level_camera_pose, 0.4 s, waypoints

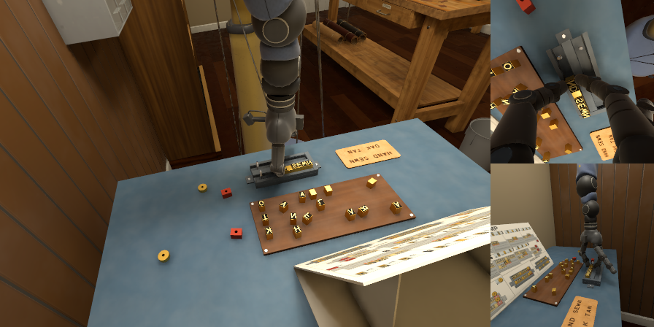R 47 479 503, 0 100 0, 25 0 97, 66, tips 0 -19 176, 15 13 178, -15 125 156. Base. Camera 528, -7 68 73, 100 10 0
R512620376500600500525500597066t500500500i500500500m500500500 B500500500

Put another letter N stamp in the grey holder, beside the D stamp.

R512620376500600500525500597051t500506498i500488495m500501499
